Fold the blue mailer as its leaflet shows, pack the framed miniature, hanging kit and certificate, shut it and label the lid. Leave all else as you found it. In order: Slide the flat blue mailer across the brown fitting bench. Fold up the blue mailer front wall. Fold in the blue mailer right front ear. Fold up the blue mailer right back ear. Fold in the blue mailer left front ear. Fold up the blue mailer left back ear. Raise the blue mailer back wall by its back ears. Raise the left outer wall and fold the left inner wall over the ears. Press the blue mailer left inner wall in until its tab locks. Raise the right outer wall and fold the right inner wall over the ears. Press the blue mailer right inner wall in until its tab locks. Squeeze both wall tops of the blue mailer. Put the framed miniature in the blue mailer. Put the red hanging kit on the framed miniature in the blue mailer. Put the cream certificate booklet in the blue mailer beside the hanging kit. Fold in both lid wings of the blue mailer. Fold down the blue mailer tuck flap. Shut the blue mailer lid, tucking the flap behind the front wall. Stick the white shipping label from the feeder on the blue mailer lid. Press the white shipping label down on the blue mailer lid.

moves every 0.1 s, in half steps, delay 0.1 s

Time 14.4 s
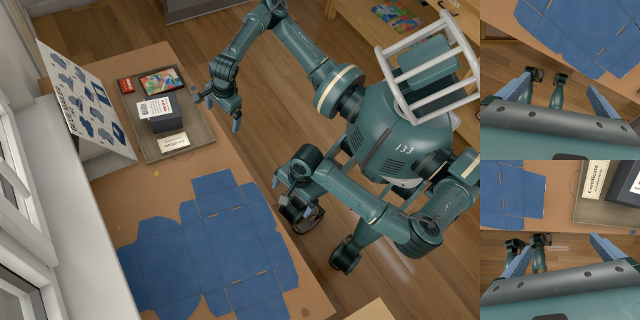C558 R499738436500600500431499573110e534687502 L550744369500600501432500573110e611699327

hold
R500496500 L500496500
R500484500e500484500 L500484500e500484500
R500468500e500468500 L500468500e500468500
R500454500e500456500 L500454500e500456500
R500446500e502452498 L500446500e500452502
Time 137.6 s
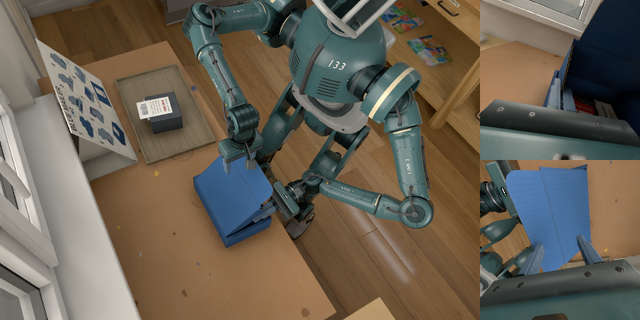C558 R511735390500600500412500452064e483668459 L525763363416516448447492584002e634732358

R517554511e501514492 L500506500501500496500
R507562505
R491562496
R478556489499502504490
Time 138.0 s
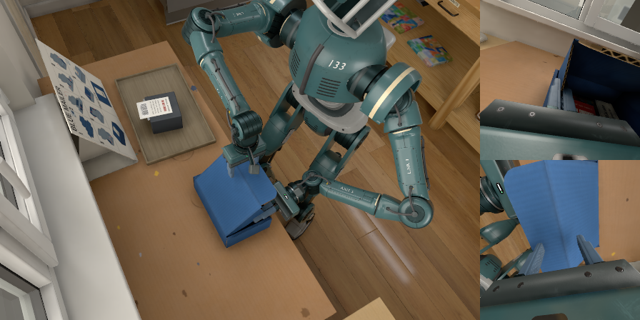C558 R514744392500600500412500452064e482671458 L525764363416516448447493584002e634732358

R478538489492502516500
R486518492484500530481
R490510494481500538500e526460489
R490508494481500538490
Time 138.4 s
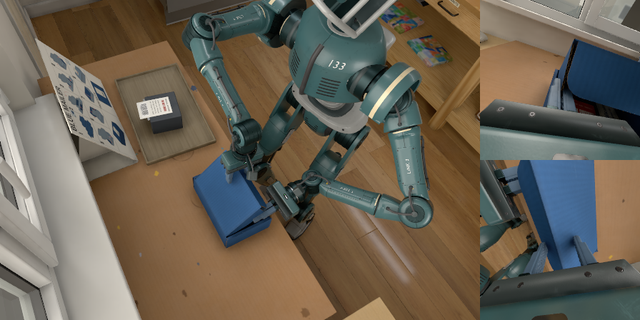C558 R511751391494600496412493453052e483672456 L525764363416516448446493584002e634732358

R488506493481500538490
R482508491481500538490
R482508491482500536490
R482504491481500533490
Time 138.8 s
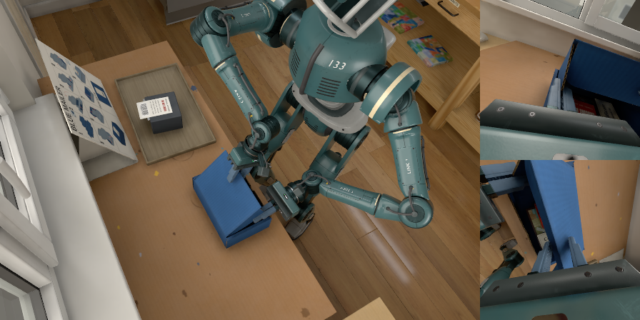C558 R509751389465592481420460456032e490665453 L525764363416516448446493584002e633732358

R489504496488500521493
hold
hold
L497502503503500499520
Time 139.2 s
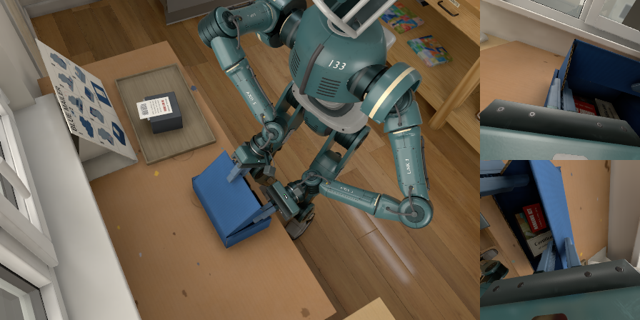C558 R507751388451583473427444460019e494663450 L525764363416517448446493584002e633732358

L494500504
L506498511
L529494520
L559488536
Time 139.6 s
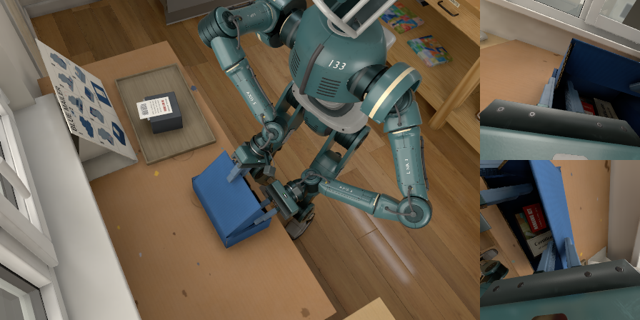C558 R507751388451583473427444460019e494663450 L525764364416517448446493584022e633732358

L581484551
L593482558e560480511
R498506499501502498512 L588482554e557478509
R509516506503502497500 L556488533e534486507
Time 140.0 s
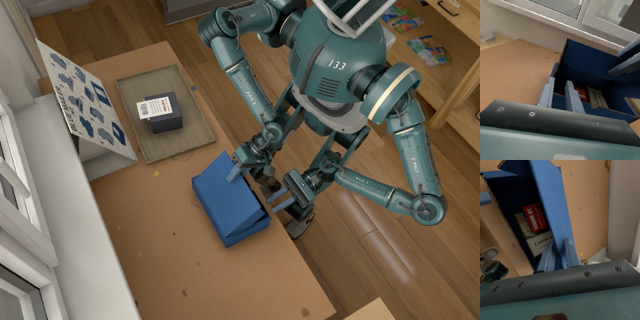C558 R507751388451583473427444460019e494663450 L540761374416518448446492584022e644729360

R521530512505502493525
R526538517506500490500e502516490
R526542515508500486515e497520492
R525546514509500482500e491528494
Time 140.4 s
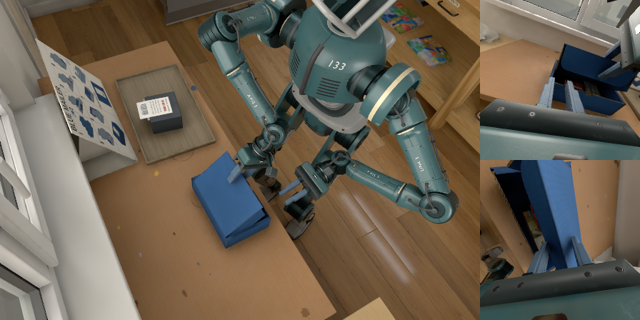C558 R511756390454586475425448459045e495665449 L547759378416518448446492584022e648727361

R522548511511500478500
R514536508516500470497
R511520504521500463506
R511512504522500459500 L500500500
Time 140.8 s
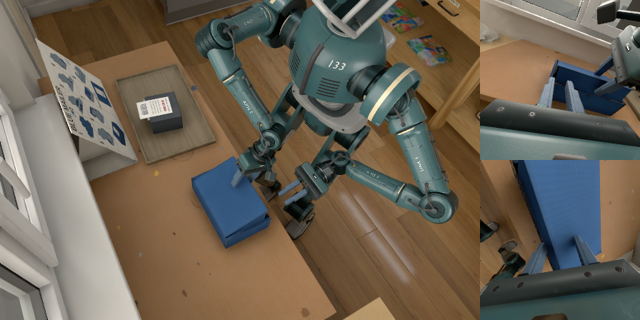C558 R515764392465592481419460456054e491671449 L547759378416518448446492584022e648728361

R511514504520500461512
R510518506518500466500
R512520507512500475500
R510520506508500486500
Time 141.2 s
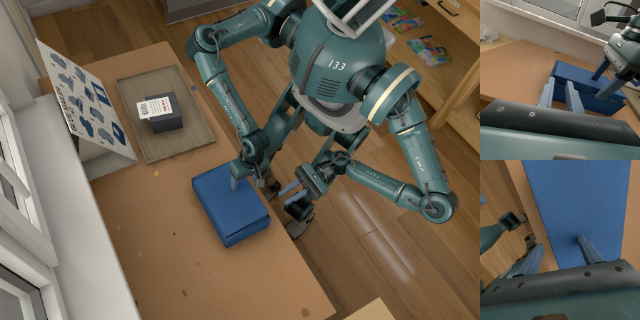C558 R517767394494600497412493453066e484680453 L547759378416518448446493584022e648728361

R506518502
R502516501
R502514501
hold
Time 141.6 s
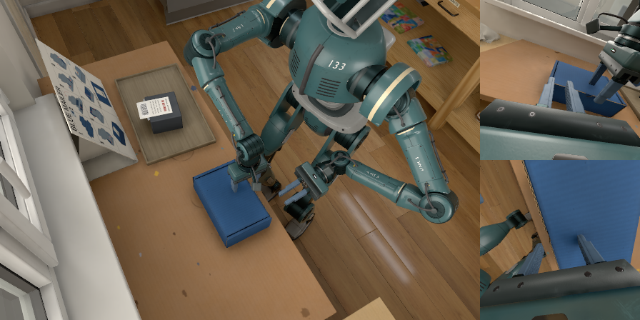C558 R518770394500600500412500453066e483684453 L547759378416518448446493584022e648728361

hold
hold
hold
R502484501e502484501 L500494489494514489506
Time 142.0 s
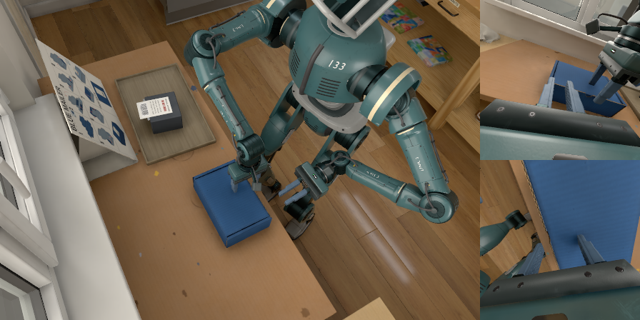C558 R518770394499600499412499453066e483684453 L547759378416518448446493584022e648728361

R501456503501500498488 L498486478489526479500
R490418509501500498500 L498480473487532473500
R472402523502502494500 L499480476489532474500
R439424545504504491500e454462572 L499482476488532471500
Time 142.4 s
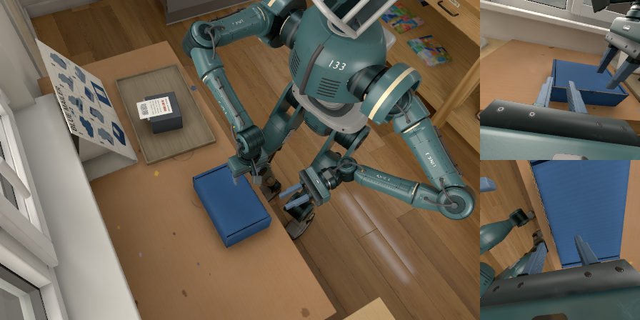C558 R518762395500600500412500453055e482678455 L547757374412525459459504591028e654716359

R414464567506504485500e441488591 L499482476488532471500
R398486580508504484500e438506603 L499482476487532473500
R400492581508506484500e448514600 L499482476489530474500
R412492571508506486500e462514586 L498484478490528477500
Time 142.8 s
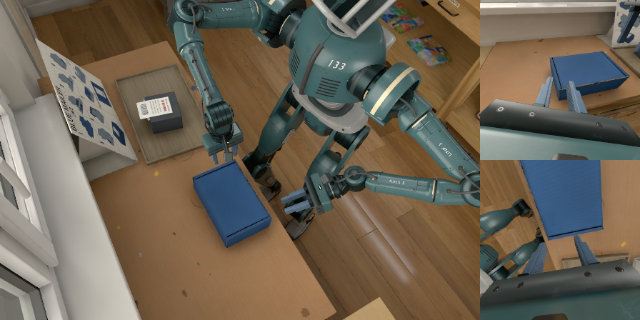C558 R499750410511599504411511456054e471674473 L547753369412542479487520597028e661703360

R423494560504504489500e474510571 L498484482492524482500
R429494554504504491500e482506562 L498488484492522482500
R429492554506504491500 L498488482492520482500
R429494554506504490500 L498488482492520482500
